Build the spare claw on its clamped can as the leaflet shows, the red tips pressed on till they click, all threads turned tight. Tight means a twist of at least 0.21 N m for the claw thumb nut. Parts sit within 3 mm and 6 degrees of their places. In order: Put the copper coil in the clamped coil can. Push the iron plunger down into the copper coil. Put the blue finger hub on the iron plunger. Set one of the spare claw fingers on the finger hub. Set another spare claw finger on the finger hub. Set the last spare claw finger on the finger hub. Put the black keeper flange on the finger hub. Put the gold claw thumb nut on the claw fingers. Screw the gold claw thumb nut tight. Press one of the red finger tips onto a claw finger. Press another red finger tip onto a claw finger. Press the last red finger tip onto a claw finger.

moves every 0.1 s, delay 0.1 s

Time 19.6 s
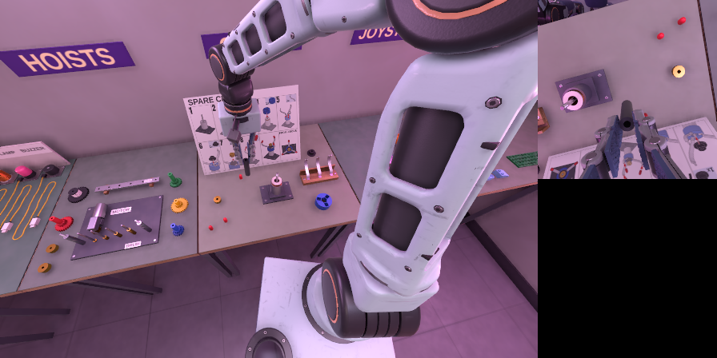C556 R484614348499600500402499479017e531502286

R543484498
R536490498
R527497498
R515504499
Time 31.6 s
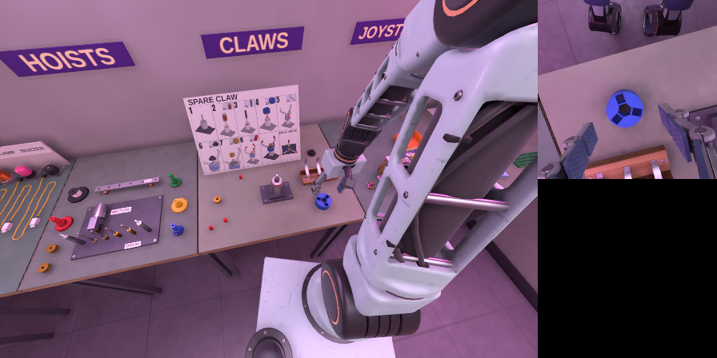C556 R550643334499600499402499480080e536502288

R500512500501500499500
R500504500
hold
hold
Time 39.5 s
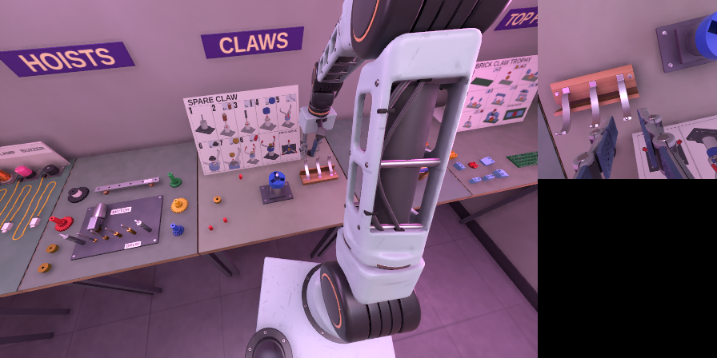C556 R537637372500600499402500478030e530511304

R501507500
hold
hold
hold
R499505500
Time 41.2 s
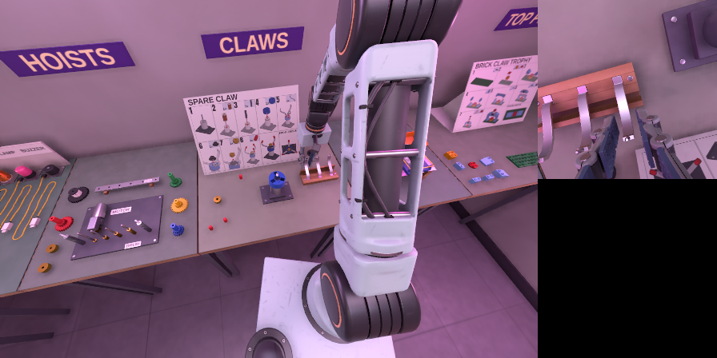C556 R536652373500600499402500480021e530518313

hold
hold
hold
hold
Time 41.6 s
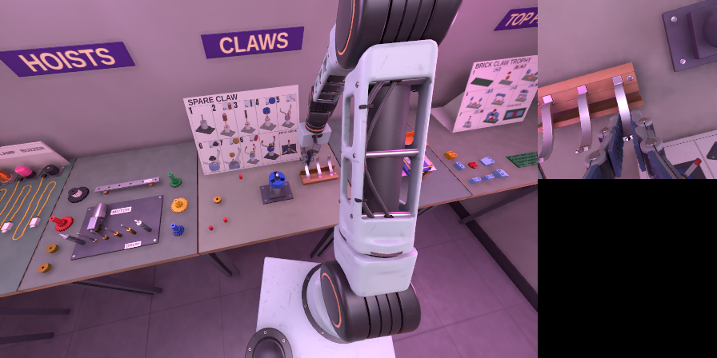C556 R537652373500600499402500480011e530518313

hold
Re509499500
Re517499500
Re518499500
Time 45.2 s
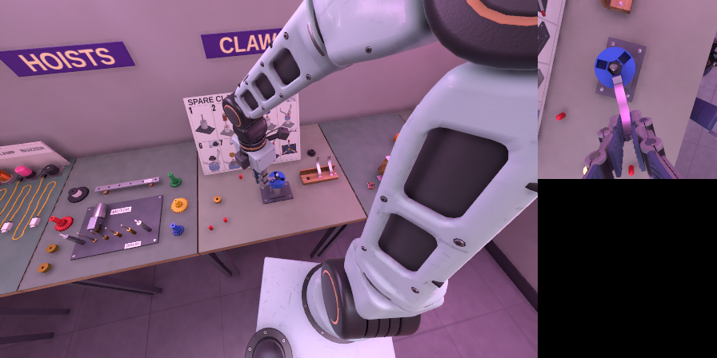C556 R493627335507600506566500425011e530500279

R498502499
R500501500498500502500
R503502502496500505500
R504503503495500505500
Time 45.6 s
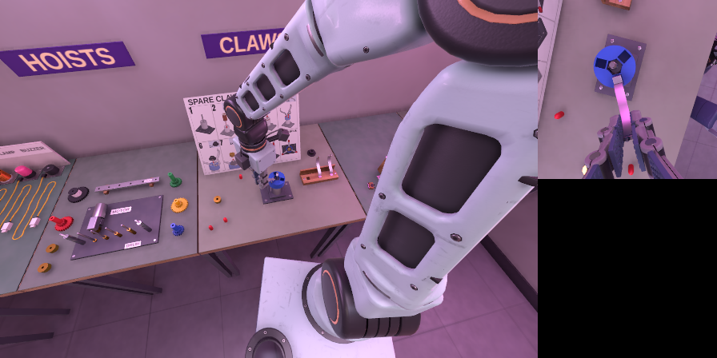C556 R493628335505600504566500425011e530500280

R503503503496501505500
R501502502
hold
hold
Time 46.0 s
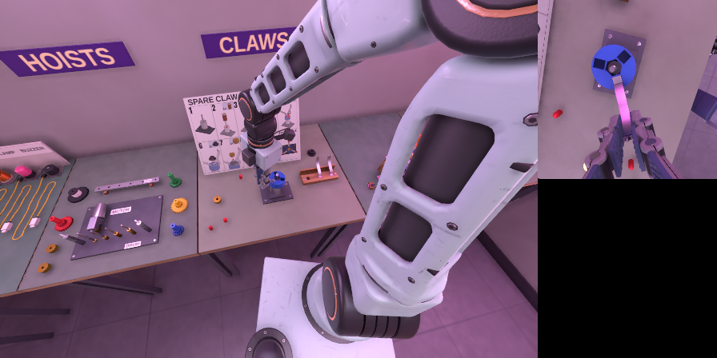C556 R494629336499600499566500425011e532501282

R500500500500500500515
hold
hold
hold
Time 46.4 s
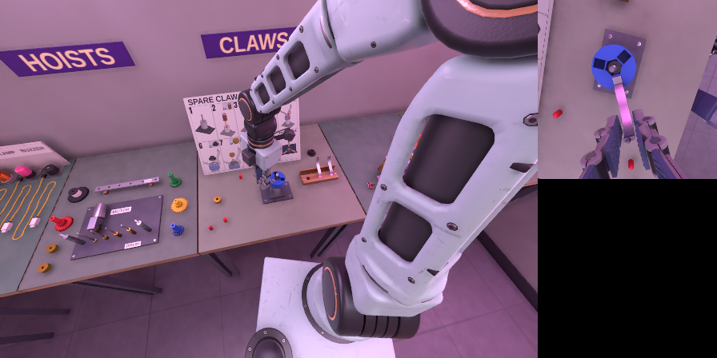C556 R494629336499600499566500425023e532501282

hold
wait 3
R501495500500501500500
R503490501499503500500
R511488507499509500500
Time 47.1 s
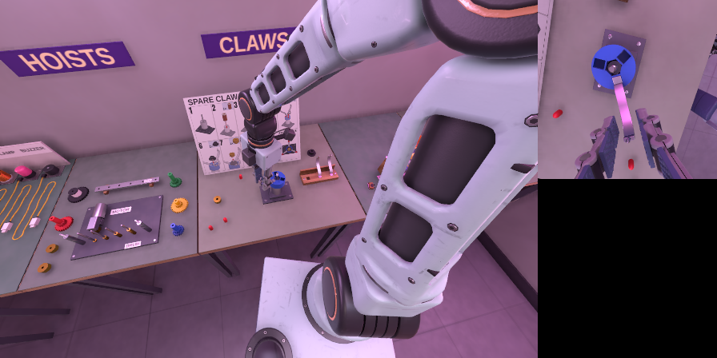C556 R494629336499600499565500424026e532501281

R520489515500517499500
R531492522500527499500
R538496527500536500504
R542500530500542500500
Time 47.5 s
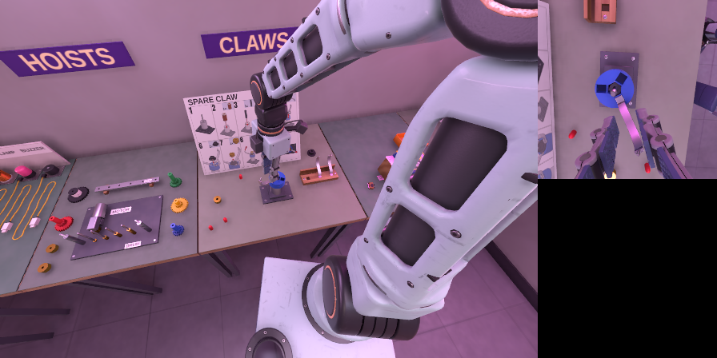C556 R500624340500600499550499413026e534500280

R543502531500546499500
R541504530500547499500
R540505529500547499500
R540506529501547499500
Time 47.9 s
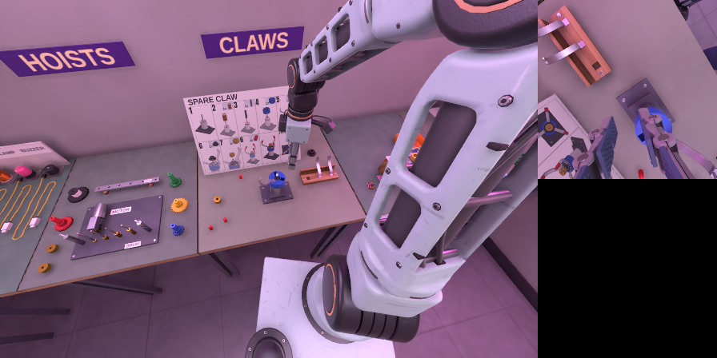C556 R519624353499600499486499401030e537502287

R540508530501547499500
R540512530501545499500
R538517528501542499500
R532522523501535499500
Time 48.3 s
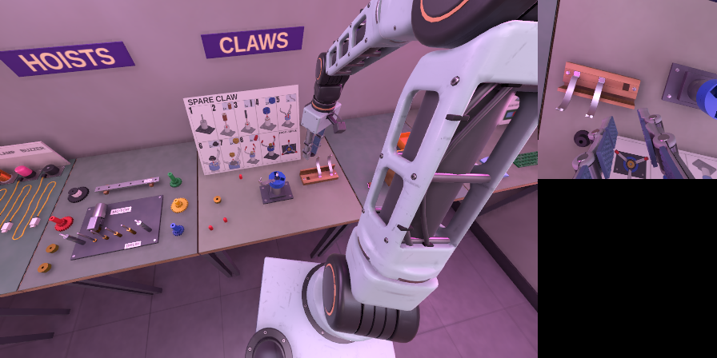C556 R538628368500600499420499441030e541507297

R523524516501526499500
R512521509501516500500
R504515503501508500500
R500507500
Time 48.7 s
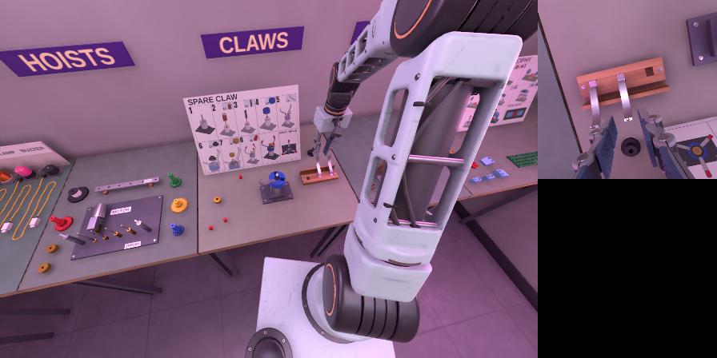C556 R549638375500600499402499478030e543513307

R499502500
hold
hold
R500505500
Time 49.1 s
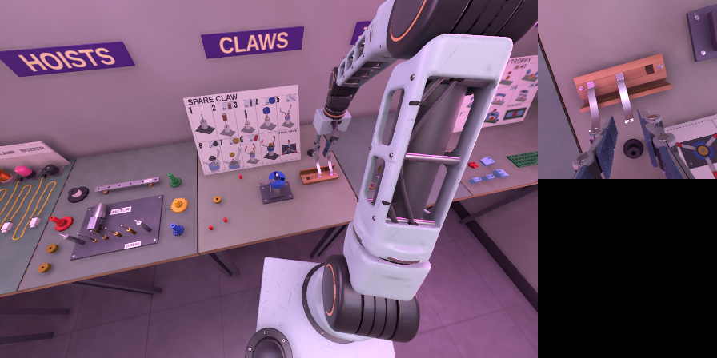C556 R549640375500600500402500480030e543514308

R500511500499500500500
R500519500
R500523500
R500520500
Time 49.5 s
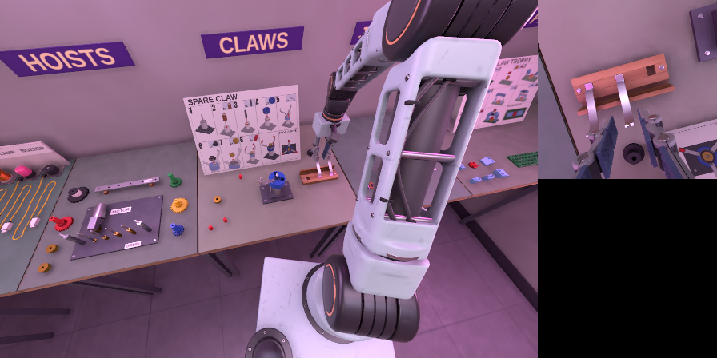C556 R549645375500600499402500480030e543516311

R500514500
R500507500
hold
R500500500
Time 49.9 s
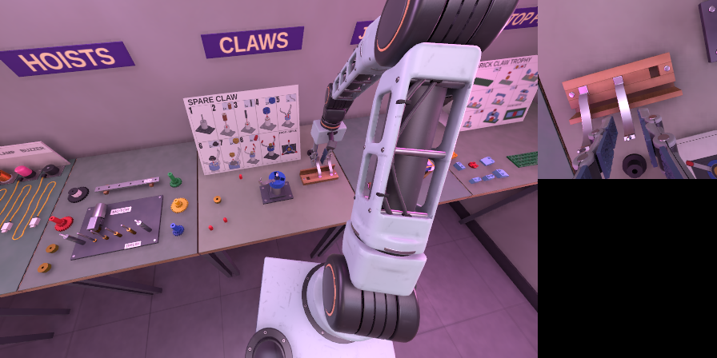C556 R549651375500600499402500480030e543519314

R500500500500500500470
hold
hold
hold
hold
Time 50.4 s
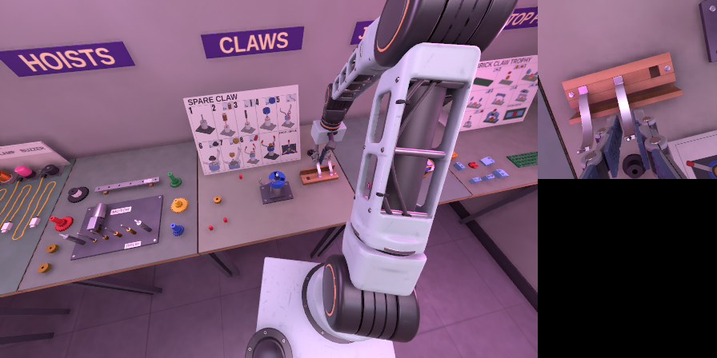C556 R549651375500600499402500480018e543519314

hold
hold
hold
R500495500
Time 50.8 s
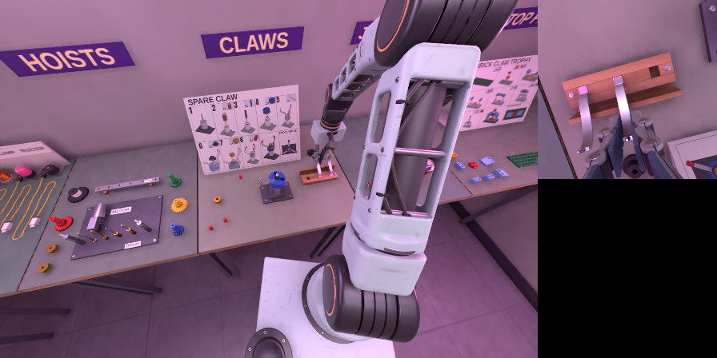C556 R549651375500600499402500480011e543519314

R499488499
R496477499
R491469498499500500500
R480466495498500499500
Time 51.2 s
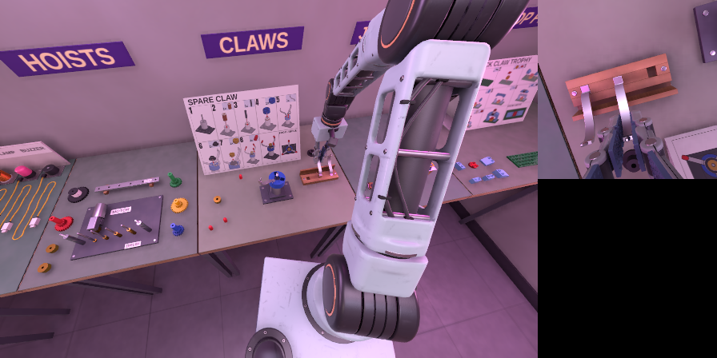C556 R548646375500600499402500480011e543516311

R468467493497499499500
R459471491497499499500
R456476489497500500500
R454479489497500500500
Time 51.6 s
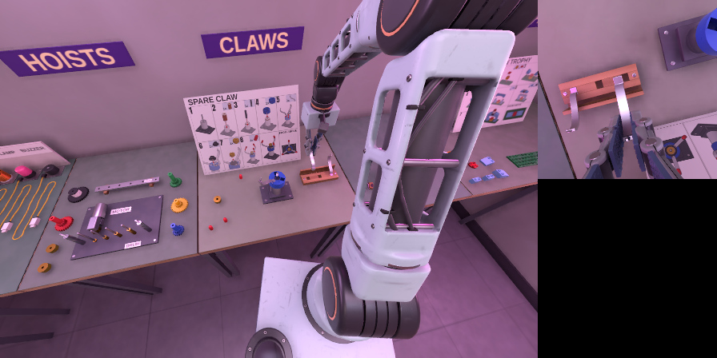C556 R536632372501600496402501479011e537510304

R453482489497500500500
R453485489497500500500
R456489489497500500500
R463496491
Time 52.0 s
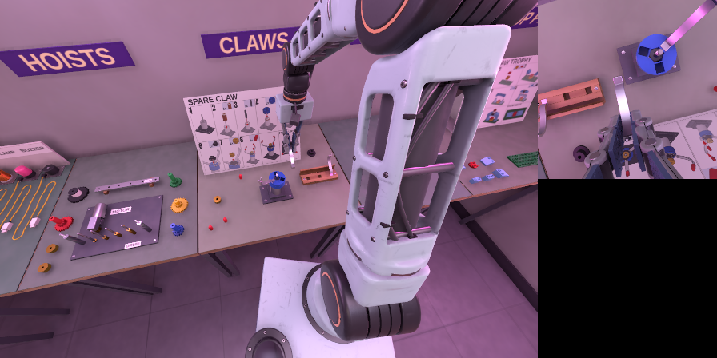C556 R515623367502600492402500480011e530508299

R472503494498500500500
R485508497
R494510499
R499506499
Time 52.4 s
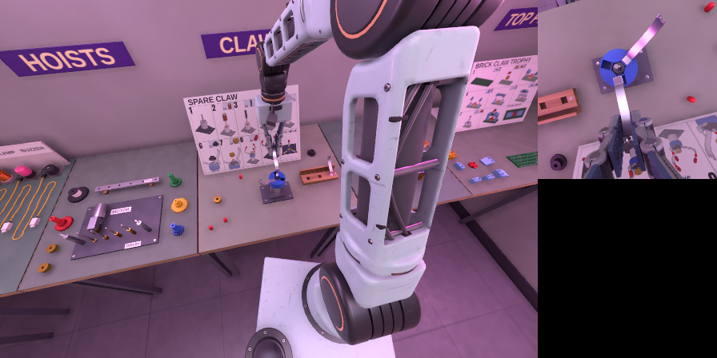C556 R503624364503599489402501480011e526509300

hold
hold
hold
R500503501500499500500
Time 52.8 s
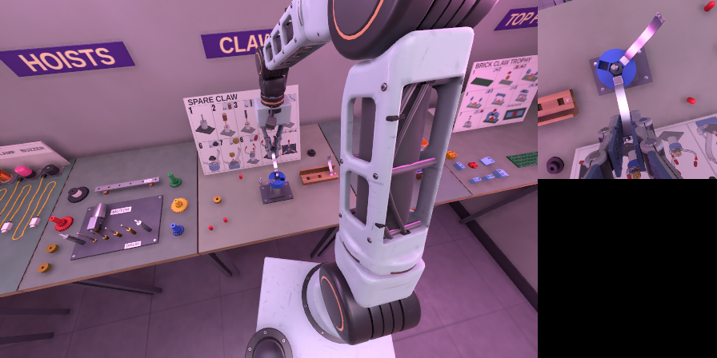C556 R503625364502599489402500480011e525509301

R500506501501498501500
R500506501
R500504500
R499503501
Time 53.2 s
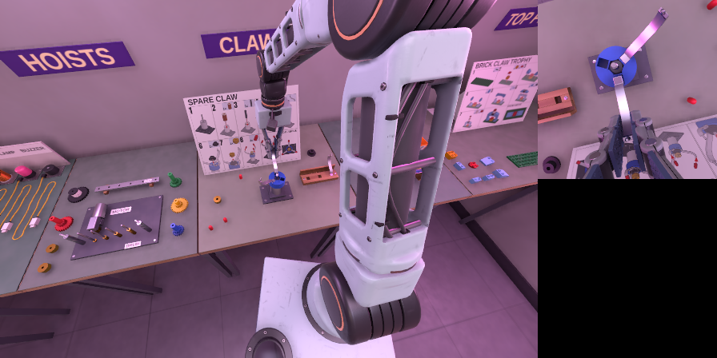C556 R503627365502600490402499478011e525510301

R499503502
R500502500503500500500
R501502497506500501500
R501502496508500502500
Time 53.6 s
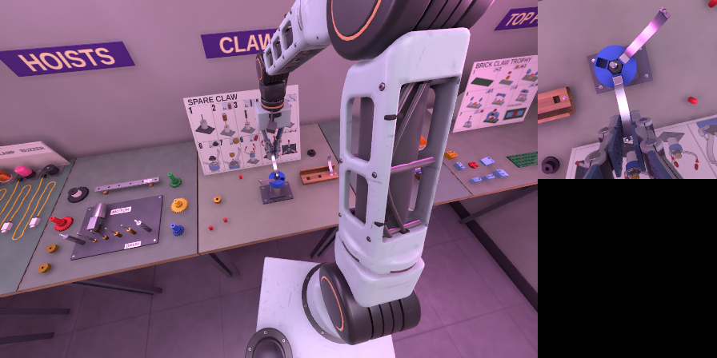C556 R503629364502600493402500478011e525510301

R501503496506501502500
R501503497503501501500
hold
R500500500
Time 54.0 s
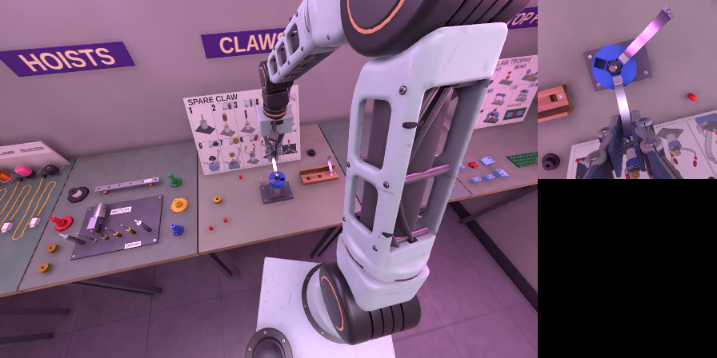C556 R503630363499600500402499479011e526507296

hold
R500500500500500500515
hold
hold
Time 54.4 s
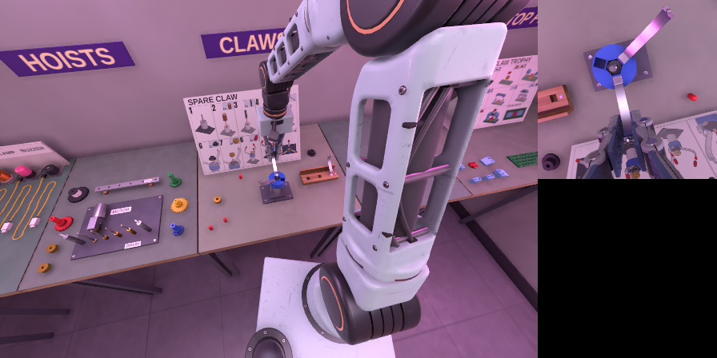C556 R503630363499600500402499479016e526507296

hold
hold
hold
R500495500
R500487500
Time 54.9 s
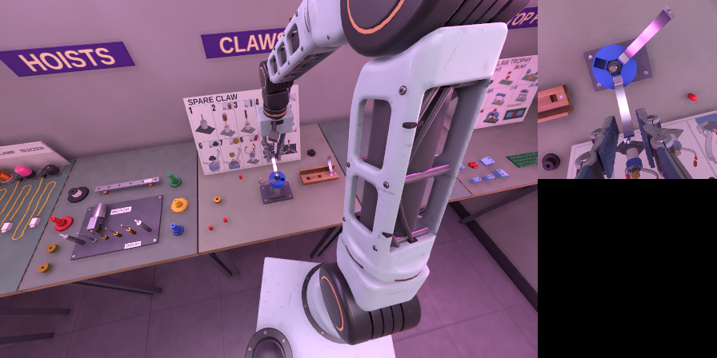C556 R503630363499600500402499479026e526507296

R501476500
R503467500
R509459502
R515455504500500500504
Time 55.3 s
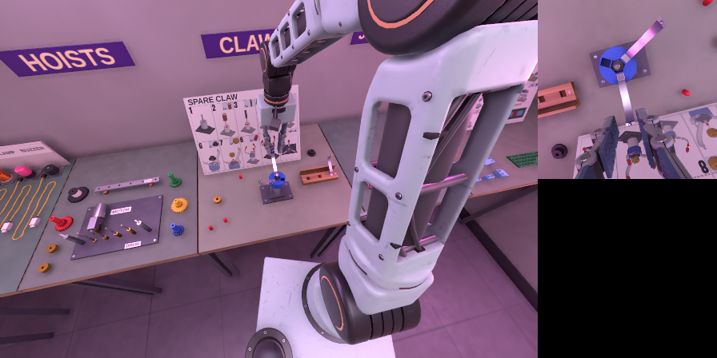C556 R504618363499600500402500479026e528504291

R524461506
R532472508
R540485510
R546496512499500499500
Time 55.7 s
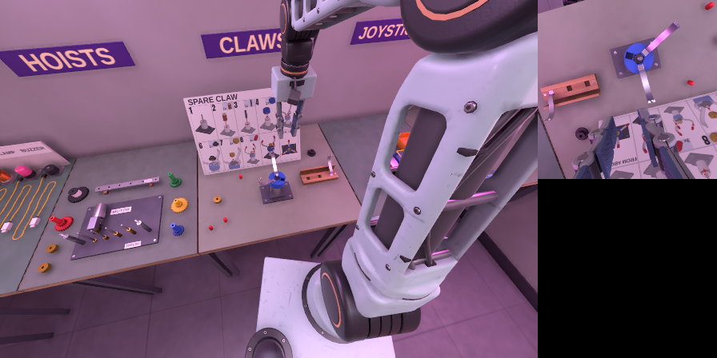C556 R516602366499600501402499479030e531502285

R548507513
R548516513
R545523512
R541527511500501500500
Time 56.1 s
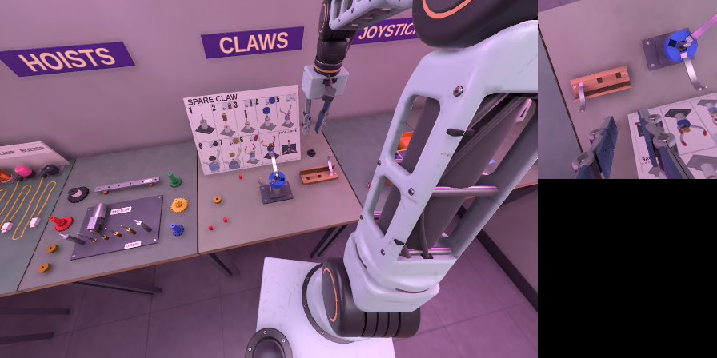C556 R536607371499600499402499479030e536503289

R539532510
R537535510
R533538509
R528540507
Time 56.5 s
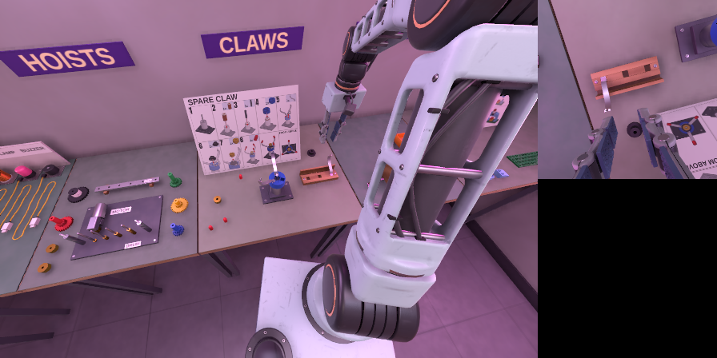C556 R553621376499600499402499479030e541508299

R521540505
R513535503
R506525502
R502515501
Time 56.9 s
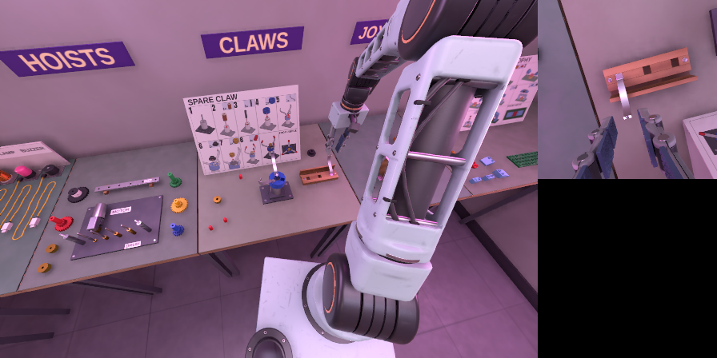C556 R561637378499600499402499480030e546515308

R500507500500500499500
hold
hold
hold
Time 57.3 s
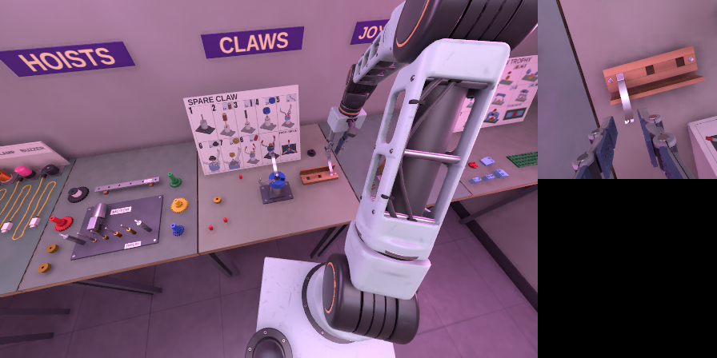C556 R561640378500600499402500480030e547516311

R499505500
R499511500501501500500
R499519500
R500523500500500500500
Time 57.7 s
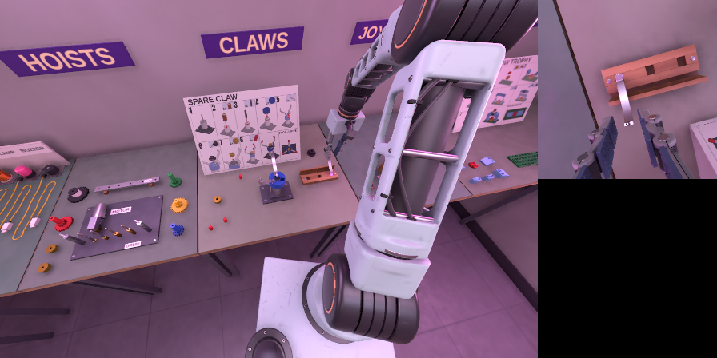C556 R561642378500600500402500480030e547517311

R500521500
R500514500
R500507500
hold
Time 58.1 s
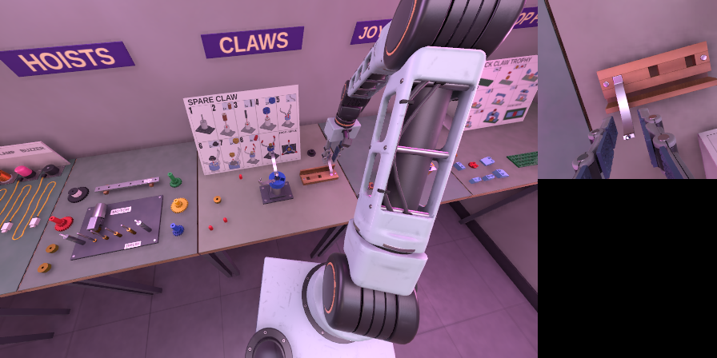C556 R561651378500600499402500480030e547521316

R500500500
R500499499500500500470
hold
R500500500
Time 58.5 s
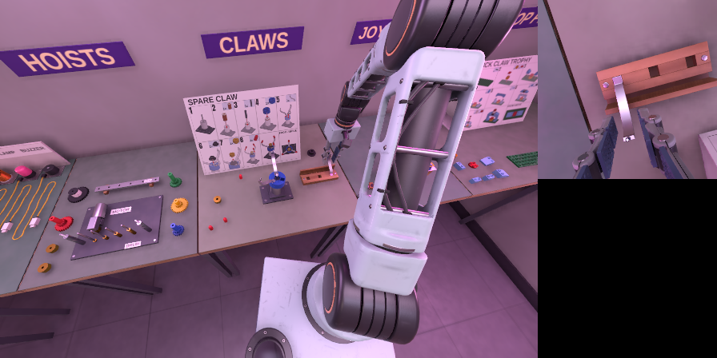C556 R561651378500600500402500480029e547521316

hold
hold
hold
hold
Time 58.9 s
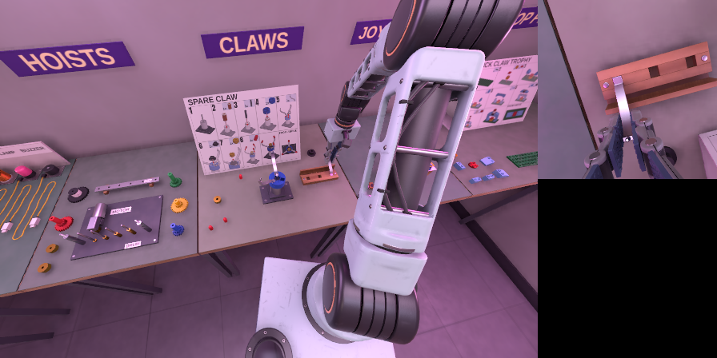C556 R561651378500600499402500480011e547521316

hold
R500495500
R500487500500501500500
R498476499500509500500
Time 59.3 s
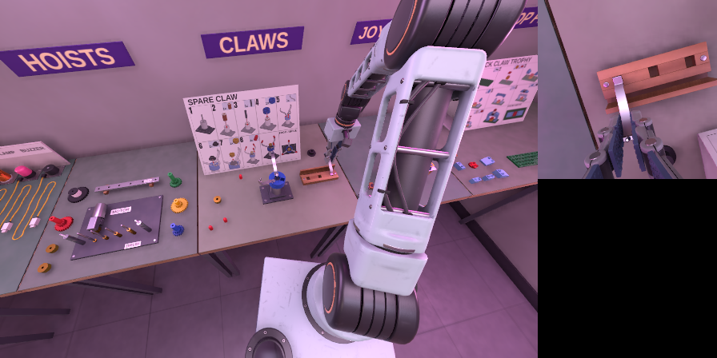C556 R561651378500600499402500480011e547520315

R496467496500518501500
R489462489500529502500
R481461481500540502500
R475468476500545502500
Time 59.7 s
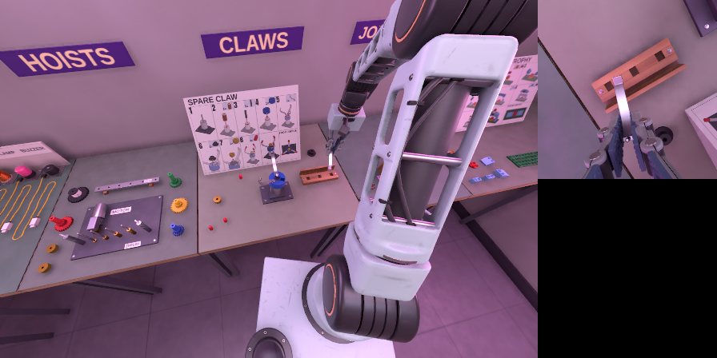C556 R557635375498600500401498515011e543514308

R473476474499546503500
R472483472498546503500
R471487471498546503500
R469489470498547504500
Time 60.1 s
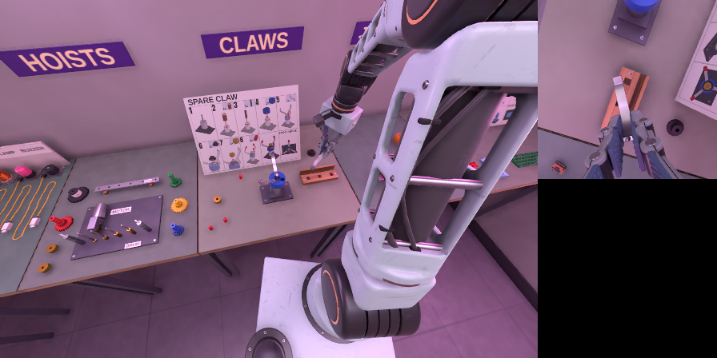C556 R547626364496600502427496568011e536505293

R469491470497547504500
R468494468496546504500
R468496468497543504500
R471500472497535503500
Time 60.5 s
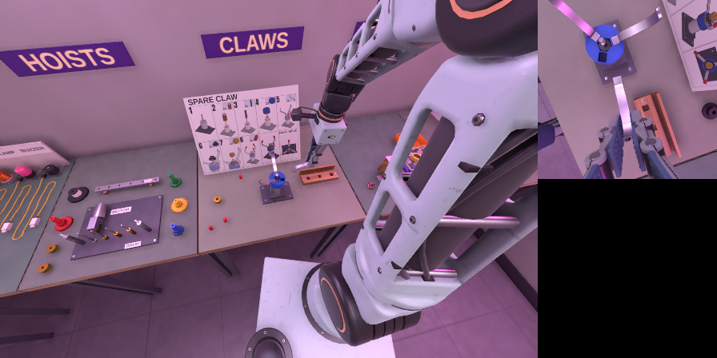C556 R532622349492600502497497600011e533500279

R478506478497526502500
R487510488498515502500
R495510495499507501500
R500506499
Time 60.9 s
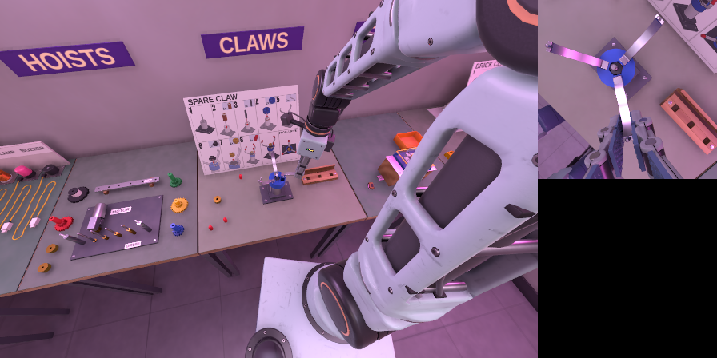C556 R524624341491600503530500595011e533498272

R500502500500501500500
hold
hold
R500503500500501500500
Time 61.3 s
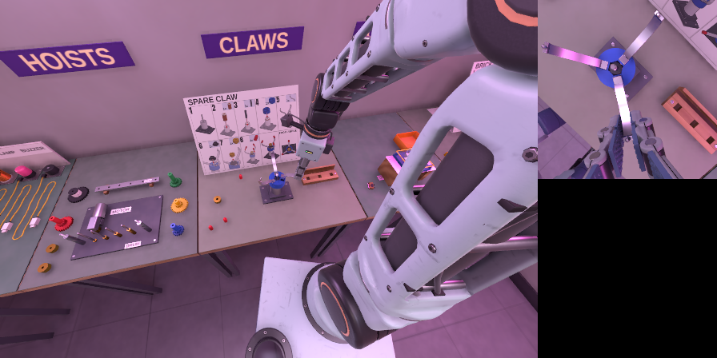C556 R524625341491600503531500595011e532498273

R500505499
R499506499500501500500
R500505500
R501503500
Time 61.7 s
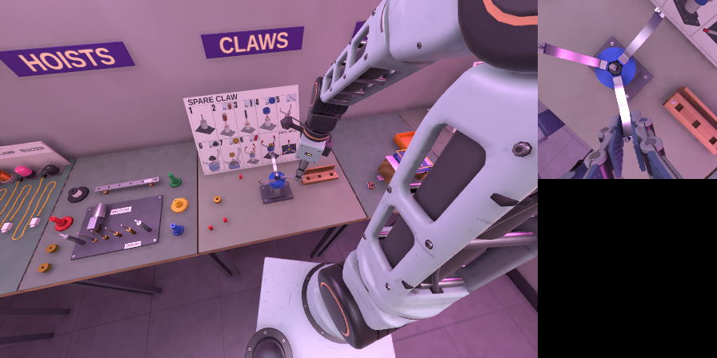C556 R523627341491600503533500594011e532499274

R502502499
R500502499499500497500
R497502501498500494500
R496503502498499493500
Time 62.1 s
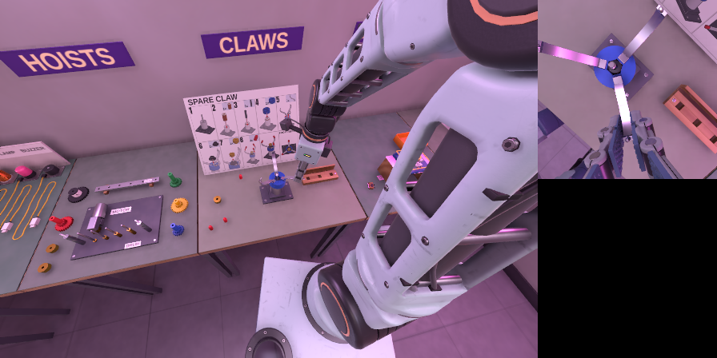C556 R524628341492600502533501594011e531499275

R496503503498498494500
hold
hold
R500500500
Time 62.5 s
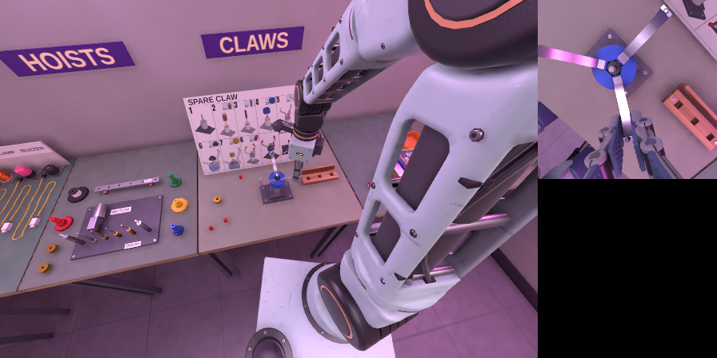C556 R522629341501600499531501595011e529500278

hold
R500500500500500500515
hold
hold
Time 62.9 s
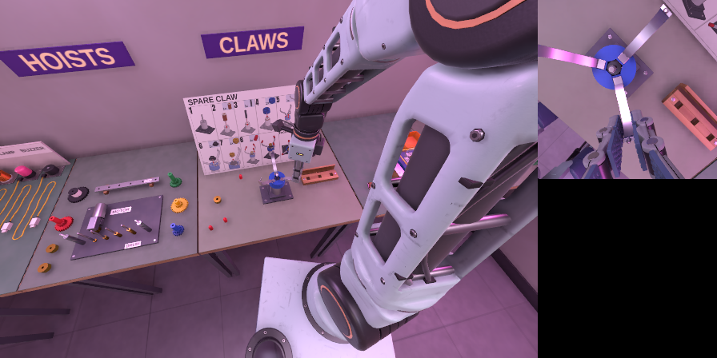C556 R522629341500600499531501595018e529500278

hold
hold
hold
R500494500500499500500
R500487500500497500500
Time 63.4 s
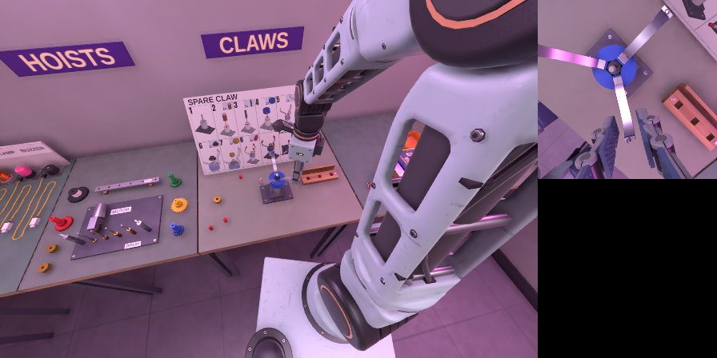C556 R522629341500600499531501595026e529500278

R500476500500493500500
R500467501500489500500
R502458504500483500500
R504453508499479500520
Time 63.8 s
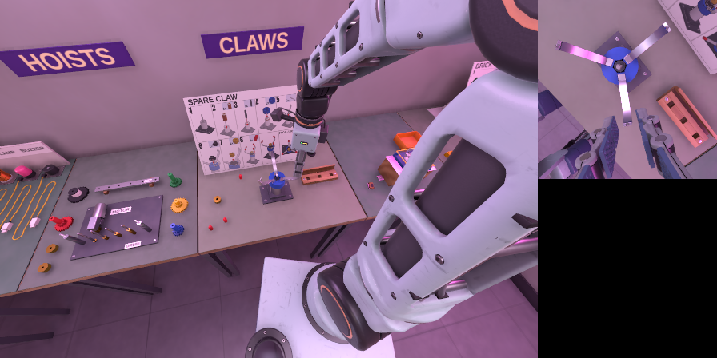C556 R522620342500600500522500598026e531498271

R506453514499477500500
R509459521499476500500
R512471528500475500500
R515484534500475500500
